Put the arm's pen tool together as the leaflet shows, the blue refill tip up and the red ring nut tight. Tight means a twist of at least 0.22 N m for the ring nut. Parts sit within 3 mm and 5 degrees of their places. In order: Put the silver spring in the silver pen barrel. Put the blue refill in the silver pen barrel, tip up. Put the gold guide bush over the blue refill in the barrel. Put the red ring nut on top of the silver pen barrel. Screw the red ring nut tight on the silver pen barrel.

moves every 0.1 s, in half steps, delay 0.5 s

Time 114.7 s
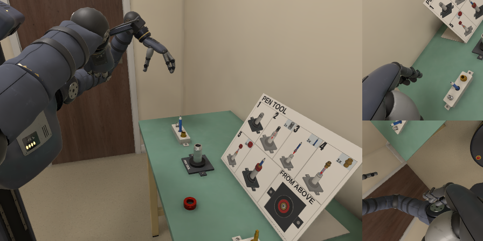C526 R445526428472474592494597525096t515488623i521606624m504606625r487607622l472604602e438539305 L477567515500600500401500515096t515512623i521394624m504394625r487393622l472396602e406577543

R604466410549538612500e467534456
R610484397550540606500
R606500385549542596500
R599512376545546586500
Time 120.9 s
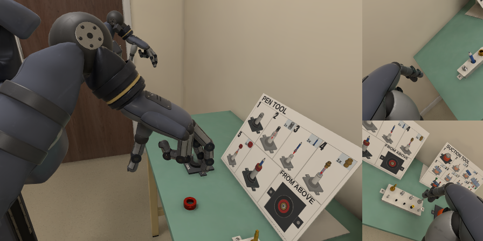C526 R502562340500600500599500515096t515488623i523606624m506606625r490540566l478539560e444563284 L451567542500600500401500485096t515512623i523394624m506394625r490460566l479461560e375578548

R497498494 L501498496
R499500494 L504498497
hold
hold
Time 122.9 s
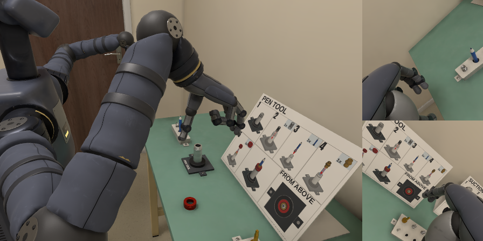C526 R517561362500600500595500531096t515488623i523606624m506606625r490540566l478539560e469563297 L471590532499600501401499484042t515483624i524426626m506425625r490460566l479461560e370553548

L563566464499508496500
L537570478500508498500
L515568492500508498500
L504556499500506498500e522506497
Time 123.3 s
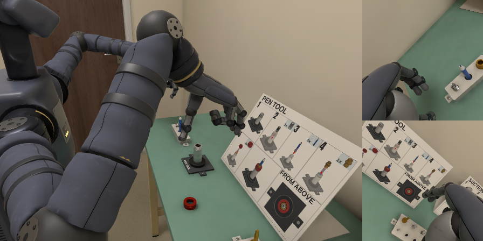C526 R517562362500600500595500531096t515488623i523606624m506606625r490540566l478539560e469563297 L491604520499600500400499492034t515478624i524428625m506428625r490460566l479460559e390541545

L500542500500504498500e516500496
L500522500
L500508500500502500500
hold
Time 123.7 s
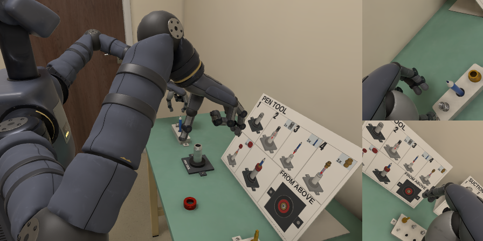C526 R517562362500600500595500531096t515488623i523606624m506606625r490540566l478539560e469563297 L498619516499600500400499498037t515479624i524427625m506427625r490460566l479461560e403541543

hold
L498506498t500497500i500503500m500503500
L498516498t500496500m500504500
L498528498i500503500m500504500
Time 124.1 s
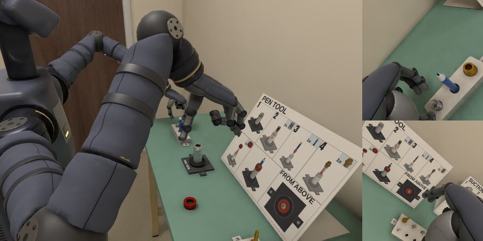C526 R517562362500600500595500531096t515488623i523606624m506606625r490540566l478539560e469563297 L498623516500600500400500500038t515480624i524427625m506427625r490460566l479461560e406541543

L500534498t500496500i500503500m500504500e514506498
L500528500i500503500m500504500e515496494
L500520500t500497500i500503500m500504500e511494494
L500510500t500497500i500503500m500504500e506498497
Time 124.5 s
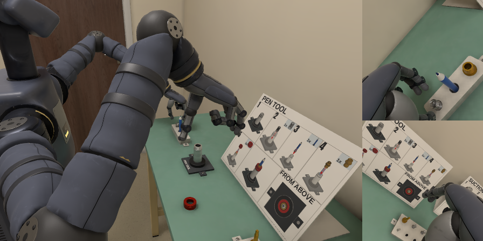C526 R517562362500600500595500531096t515488623i523606624m506606625r490540566l478539560e469563297 L498625516500600500400500500032t515477624i524430625m506430625r490460566l479461560e406542543

Lt500497500i500503500m500504500e504498497
Lt500497500i500503500m500504500
Lt500497500i500503500m500504500
Lt500497500i500503500m500504500
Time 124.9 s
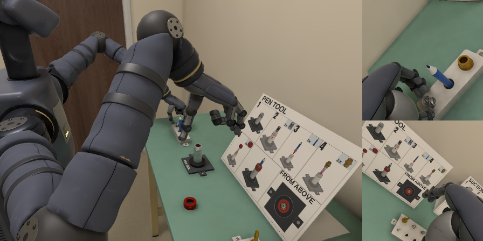C526 R517562362500600500595500531096t515488623i523606624m506606625r490540566l478539560e469563297 L498631516500600500400500500025t515474624i524433625m506434625r490460566l479461560e409542542

Lt499497500i500503500m500504500
Lt499496500i500503500m500504500
Lt500501500i500504500m500499500
Lm500499500
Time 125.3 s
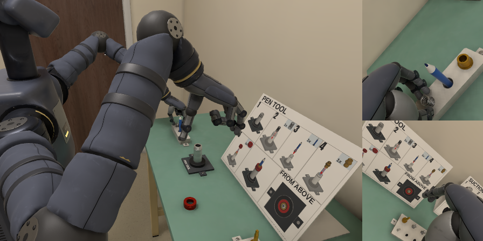C526 R517562362500600500595500531096t515488623i523606624m506606625r490540566l478539560e469563297 L498631516500600500400500500017t516470624i524437625m506439625r490460566l479461560e409542541

Lt500497499i500499500m500502499
Lt500492498i499501499m500504498r500500498l500500498
Lt500493499m500504499r500500497
L500496500t500496499m500503499r500500497l501500497
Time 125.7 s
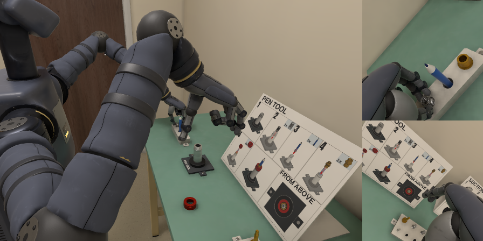C526 R517562362500600500595500531096t515488623i523606624m506606625r490540566l478539560e469563297 L498631516500600500400500500013t515469625i524440625m506442626r490460566l479461560e409542541

L500484500t500495499r500500497
L500464498t500494499i500503500r500500497l501499497
L500438500
L500416500m500504499r500499498l500500498
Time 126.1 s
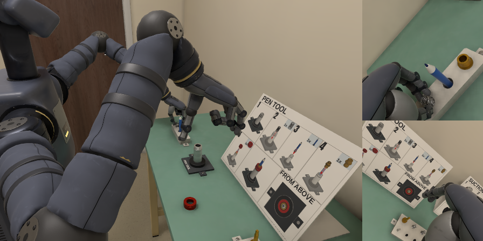C526 R517562362500600500595500531096t515488623i523606624m506606625r490540566l478539560e469563297 L498631516500600500400500500012t515468624i523440625m506442625r490460564l478461558e409542541

L498400500r500499498l500499498
L498392498
L500394500r500499499
L500406500t500493498i499503499m500504498r500499499l500500499
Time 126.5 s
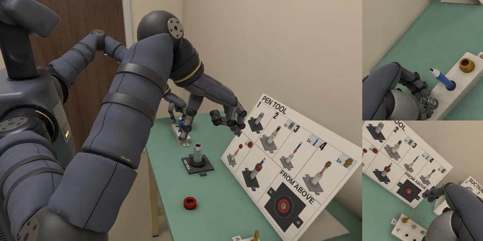C526 R517562362500600500595500531096t515488623i523606624m506606625r490540566l478539560e469563297 L498621516500600500400500500011t515468625i524440626m506442625r490460561l479460555e407538541

L502430500t500494498i499502499r499499498
L502456500m500503498r499499499
L500480500
L500494500
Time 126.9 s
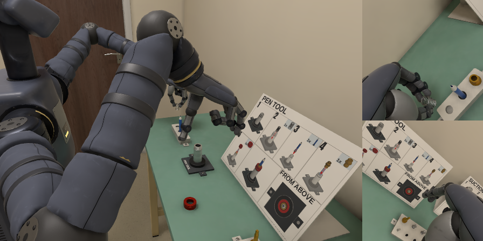C526 R517562362500600500595500531096t515488623i523606624m506606625r490540566l478539560e469563297 L498599516500600500400500500011t515468625i524440626m506442626r490459559l479459553e400531540

hold
hold
hold
L498498502
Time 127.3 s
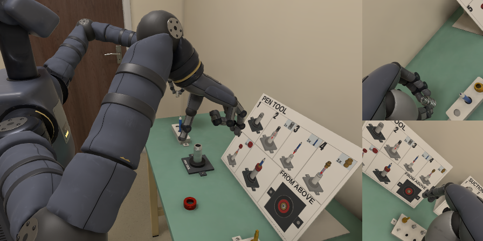C526 R517562362500600500595500531096t515488623i523606624m506606625r490540566l478539560e469563297 L498590516500600500400500500011t515468624i523440625m507442625r490458558l478459553e398529539

L497496509500498500500
L492494515500496500500
L489492520500494500500
L486490526500494500500
L481488533500492500500e474498504
L477486538500490500500e470494500
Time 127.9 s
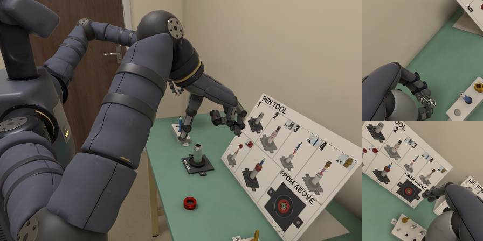C526 R517562362500600500595500531096t515488623i523606624m506606625r490540566l478539560e469563297 L498590517500600500400500500011t515468624i523440625m507442625r490458558l478459553e397529539

L474484540500490500500e468496501
L470484543500488500500e464498501
L467484547502486500500e460498502
L461484550502486500500e458500502
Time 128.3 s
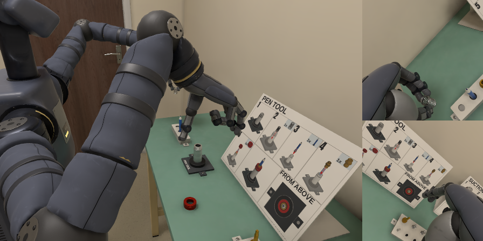C526 R517562362500600500595500531096t515488623i523606624m506606625r490540566l478539560e469563297 L495588522500600500400500495011t515468624i523440625m507442625r490458558l478459553e393529540

L457484551500486502500e456500501
L455486549500484502500e455502499
L453490550500484500500e453504499
L450494546500484500500t500493498i500503499m499504498e451508499
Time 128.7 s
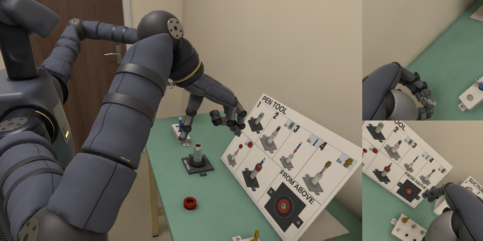C526 R517561362500600500595500531096t515488623i523606624m506606625r490540566l478539560e469563297 L487584533500600500401500484011t515468624i523440625m507442625r490458558l478459553e385529540

L448498544500484502500t500492498m499505498r500500499e451508497
L445506541500484502500r500499498l500499499e453514497
L446512534502484500500t501492498e452524501
L450520528500486500500m500504499l500499499e453540507
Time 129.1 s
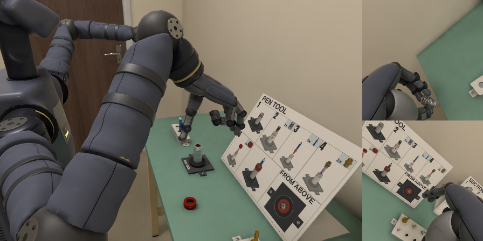C526 R517562362500600500595500531096t515488623i523606624m506606625r490540566l478539560e469563297 L479582543500600500403500474011t515468624i523440625m507442625r490458558l478459553e375530540

L456528515500488502500e462564518
L468532503500492502500e476590526
L485528492e494604529
L494520489e510606527
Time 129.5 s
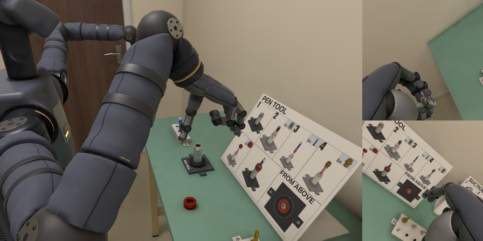C526 R517561362500600500595500531096t515488623i523606624m506606625r490540566l478539560e469563297 L466583552501600500408501461010t515467624i524440625m506443625r490457557l478458552e364534540

L499512490e519596521
L499510492e520572513
L501508490500502502500t500494499m500503499e511540506
L500508488t500496499m500502499l501501500e504516501
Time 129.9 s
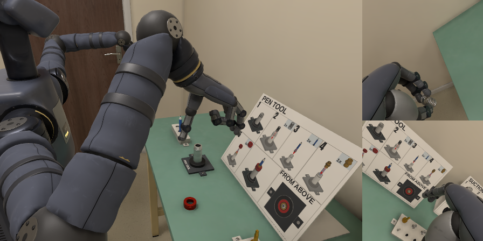C526 R517562362500600500595500531096t515488623i523606624m506606625r490540566l478539560e469563297 L460589553501600499410500457010t515467624i524440625m506443625r490457556l478458551e358552545

L504510483500504500500r500501501l501501501e502506502
L507514479500504500500i499503499
L510514474500506500500r500500501
L516514469500508500500
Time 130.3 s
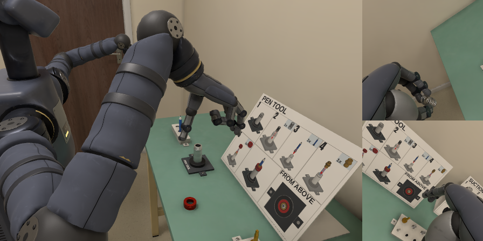C526 R517561362500600500595500531096t515488623i523606624m506606625r490540566l478539560e469563297 L460591551500600500409500458010t515467624i524440625m506443625r490457556l478458551e362568548

L517512465500508500500e519500505
L520508459500510500500
L520502459500512500500e519490505
L523504454500514500500t500495498
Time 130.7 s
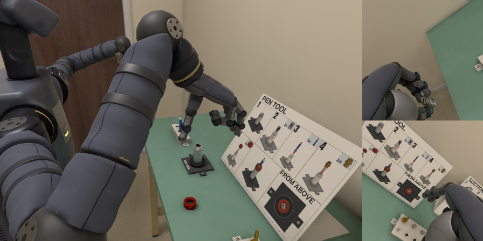C526 R517562362500600500595500531096t515488623i523606624m506606625r490540566l478539560e469563297 L462594546500600500408500461011t515467624i524440625m506443625r490458557l478459552e365574549

L522498456500512500500t500494498e527492506
L521500454500514500500
L522492456500514498500e527482504
L521494452500514500500t500495499
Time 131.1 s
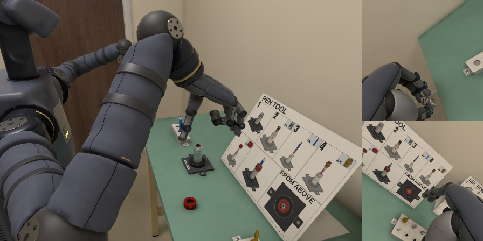C526 R517561362500600500595500531096t515488623i523606624m506606625r490540566l478539560e469563297 L466596537500600500405500469011t515467624i524440625m506443625r490458558l479459552e370576550

L518490457500514500500
L516492459498514500500
L515490463498512498500
L513488466500512498500r500500501l500500501
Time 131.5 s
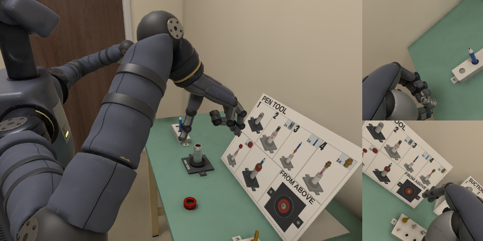C526 R517561362500600500595500531096t515488623i523606624m506606625r490540566l478539560e469563297 L471595527500600500402500479011t515467624i524440625m506443625r490458558l479459552e376574551

L509488468500510500500
L506488473500508500500e509462503
Re498500500 L507490477500508500500e473386498
L504488483500506500500e479400495
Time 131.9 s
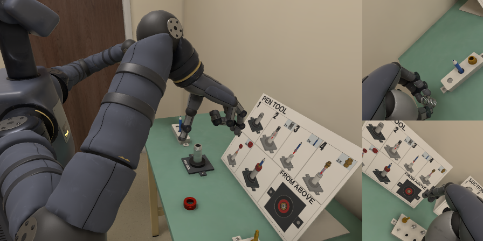C526 R517562362500600500595500531096t515488623i523606624m506606625r490540566l478539560e468563297 L474593519500600500401500488011t515467624i524440625m506443625r490458558l479459552e384575551

L500486486498506500500e485430494
L500486488t500494499r500500499e493456495
L501492490500504500500t500495499l501500499e500482498
L501496492500504500500e502488498
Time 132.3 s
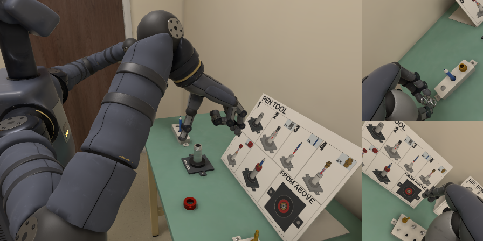C526 R517562362500600500595500531096t515488623i523606624m506606625r490540566l478539560e468563297 L477591513500600500400500495011t515467624i524440625m506443625r490458559l478459553e386568551

L501494496e500488498
L499494496500502500500e502490498
L499496496
hold
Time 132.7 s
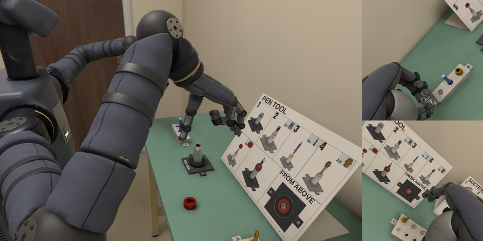C526 R517561362500600500595500531096t515488623i523606624m506606625r490540566l478539560e468563297 L477589510500600500400500499011t515467624i524440625m506443625r490458558l479459553e385558550

hold
L508504487
L520510469
L534518446
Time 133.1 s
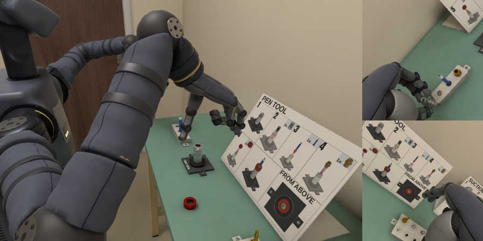C526 R517561362500600500595500531096t515488623i523606624m506606625r490540566l478539560e468563297 L477588509500600500400500500011t515467624i524440625m506443625r490458558l479459552e385556550

L548524428
L556528415e591470476
L559530410e598470467
L559530408e601478461
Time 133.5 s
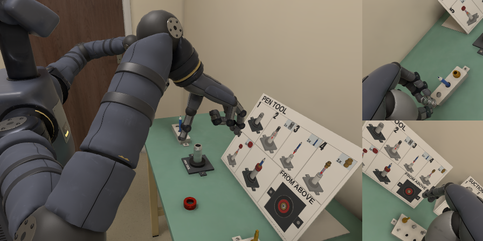C526 R517561362500600500595500531096t515488623i523606624m506606625r490540566l478539560e468563297 L479589506500600500400500500011t515467624i524440625m506443625r490458558l479459552e388555550

L557532409t500493498m500503499e600488455
L557530409e597492447
L559530410t500492498i499504499r500499499l500500499e594496439
L558530413m500504498r500499498e588500436
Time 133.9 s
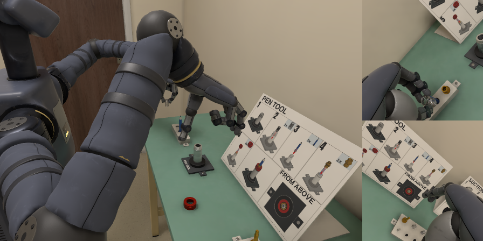C526 R517562362500600500595500531096t515488623i523606624m506606625r490540566l478539560e468563297 L492596486499600500400499500011t515467624i524440625m506443625r490458558l479459552e407549545

L556532415l500499499e581506433
L553532419t501493498e573512433
L546530426e561514436
L534524444
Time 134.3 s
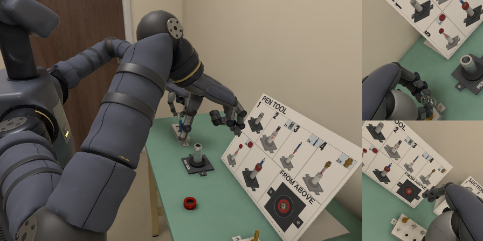C526 R517562362500600500595500531096t515488623i523606624m506606625r490540566l478539560e469563297 L505603466499600500400499500010t515467624i524440625m506443625r490457557l479459552e429547533

L523516464
L512508484500500498500t500494498i500503499m500503499
Lt500495499m500502499r500500501l500501501
Lr500501501
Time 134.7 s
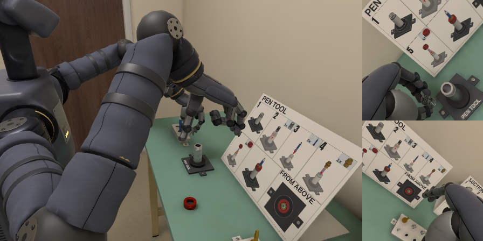C526 R517562362500600500595500531096t515488623i523606624m506606625r490540566l478539560e469563297 L516609449499600500400499500010t515467624i524440625m506443625r490457556l478458551e445549518

Lr500501501
Li499502499r500501501l501500501
hold
L500500500503500495500
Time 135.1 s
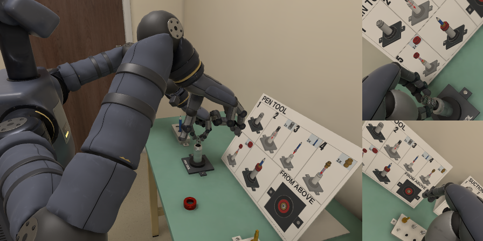C526 R517561362500600500595500531096t515488623i523606624m506606625r490540566l478539560e469563297 L518611446500600500400500500011t515467624i524440625m506443625r490457557l478459552e449550513

L498500502506500487500
L498502502510500482500
L501502504511500480500
L500506502510500484500
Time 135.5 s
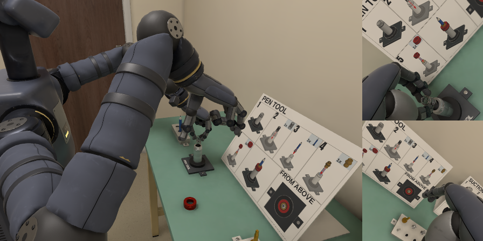C526 R517562362500600500595500531096t515488623i523606624m506606625r490540566l478539560e469563297 L518611446500600500400500500011t515467625i524440625m506443625r490458558l479459553e449550513

L500512502
L500518500
L500520500
L498518500e504504497
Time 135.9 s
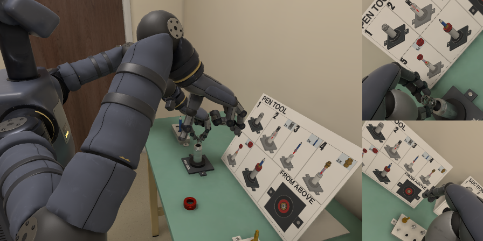C526 R517562362500600500595500531096t515488623i523606624m506606625r490540566l478539560e469563297 L518611447512599506401512500011t515467625i524440625m506443625r490458558l479459553e449550513

L498520500
L500516500t501494498i499504499
Lt501493498r500499499
L500506500i499505499l500500499
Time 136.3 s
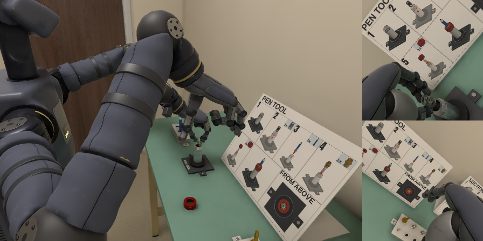C526 R517561362500600500595500531096t515488623i523606624m506606625r490540566l478539560e469563297 L519615447515599509401515500010t515467624i524440625m506443625r490458558l479459553e450552513

Lt501493498r499499498
hold
L500504500m500502499l500499499
L500498500
